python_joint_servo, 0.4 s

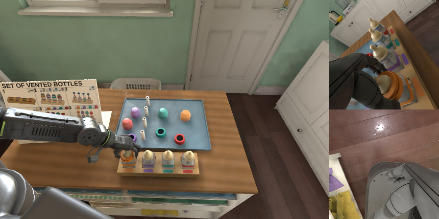R joints 1 27 -72 35 -26 11 -129, 181 -242 505, 47 68 -56, -40 -40 -83, 81, tips 13 -10 103, 18 89 104, 3 90 105, -11 90 102, -24 88 86. L joints 78 82 -123 119 79 -18 -23, 345 280 866, -1 1 -100, -56 83 2, 56, tips 13 -5 104, 20 -73 106, 5 -74 105, -8 -33 56, -18 -32 50. Torso joints 801. Base. Head 22 48. Camera 125 30 1469, 62 25 -74, 38 -93 0
right.servo_j([0.010, 0.463, -1.265, 0.603, -0.460, 0.200, -2.251])
right.gripper.move(0.081)
right.move_thumb(0.013, -0.010, 0.103)
right.move_index(0.018, 0.089, 0.104)
right.move_middle(0.003, 0.090, 0.105)
right.move_ring(-0.011, 0.090, 0.102)
right.move_little(-0.024, 0.088, 0.086)
left.servo_j([1.363, 1.436, -2.155, 2.084, 1.378, -0.308, -0.404])
left.gripper.move(0.056)
left.move_thumb(0.013, -0.005, 0.104)
left.move_index(0.020, -0.073, 0.106)
left.move_middle(0.005, -0.074, 0.105)
left.move_ring(-0.008, -0.033, 0.056)
left.move_little(-0.018, -0.032, 0.050)
torso.move(0.801)
base.move(0.000, 0.000, 0.000)
head.move(0.386, 0.838)

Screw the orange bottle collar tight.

right.servo_j([0.010, 0.464, -1.266, 0.605, -0.461, 0.199, -2.249])
left.servo_j([0.922, 1.461, -1.779, 2.253, 0.207, -0.563, 1.125])
left.move_thumb(0.014, -0.005, 0.104)
head.move(0.388, 0.838)
